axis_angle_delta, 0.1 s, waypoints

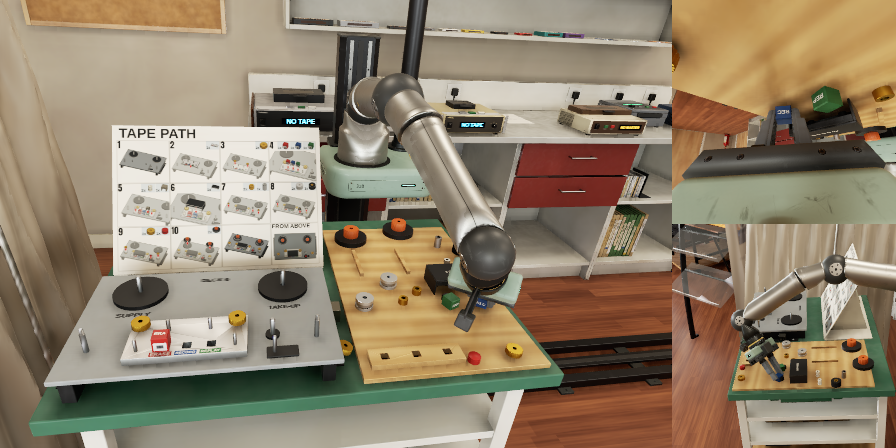R 623 112 29, -51 39 -77, -60 -80 0, 21. Base. Camera 1234 -292 509, -88 17 -45, 16 99 5

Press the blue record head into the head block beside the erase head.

position: 0.1 -0.3 3.4; rotation: -0.94 0.33 -0.06 0.5; gripper: 1.0
base: 0.0 0.0 0.0
